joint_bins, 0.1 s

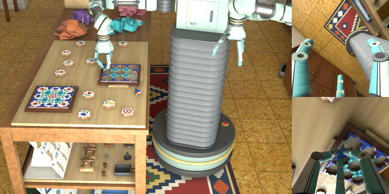R joints 92 79 -96 112 -124 103 76, 393 -446 55, 1 0 -100, -25 97 0, 14, tips 0 -13 146, 14 8 147, -14 8 146. L joints 108 43 -85 114 -115 125 -61, 424 190 225, 0 0 -100, 0 -100 0, 142, tips 0 82 147, 71 -41 147, -71 -41 147. Torso joints 267. Base. Camera 2071 231 1018, -81 -22 -54, -27 96 1

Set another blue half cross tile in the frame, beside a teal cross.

128 128 128 127 128 128 127 1 128 128 128 128 128 128 128 128 128 128 128 128 128 128 128 128 255 128 128 128 128 128 128 128 128 128 128 128 128 128
